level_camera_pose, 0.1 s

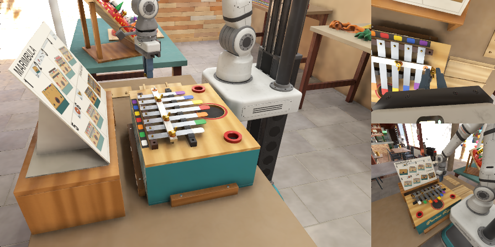R -127 375 924, -1 100 0, -51 -1 86, 14. Base. Camera 609, 1 53 85, 100 -1 0
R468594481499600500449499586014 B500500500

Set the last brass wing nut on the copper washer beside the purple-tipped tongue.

R473597477500600500448500586000
